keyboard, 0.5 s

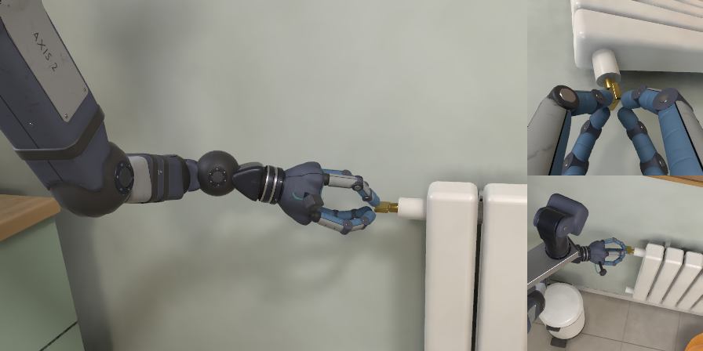R 147 290 737, 94 32 7, -31 77 56, 12, tips 0 -14 145, 15 4 144, 1 14 144, -15 -4 145. Base. Camera 1166, -2 29 96, 100 8 0

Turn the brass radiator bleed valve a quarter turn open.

> a44 r34 s21 i3 q11 j11 z37 thumb 0 -19 1 index 20 -3 2 middle -1 20 2 ring -18 4 1
